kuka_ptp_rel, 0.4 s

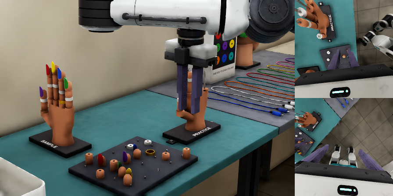R joints 116 5 -85 88 116 -98 86, 370 44 348, 0 0 -100, -1 -100 0, 128. L joints -22 91 17 129 -92 85 1, 318 376 141, 0 0 -100, -61 -79 0, 30. Torso joints 374. Camera -824 390 553, 94 8 -32, 8 -100 0

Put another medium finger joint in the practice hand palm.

R: PTP_REL {A1 -0.12, A2 0.06, A3 -0.08, A4 0.11, A5 -0.09, A6 0.11, A7 0.00}
L: PTP_REL {A1 -8.24, A2 -16.04, A3 2.70, A4 3.79, A5 -14.76, A6 5.17, A7 -3.25}
SET_torso({t1 1.0})
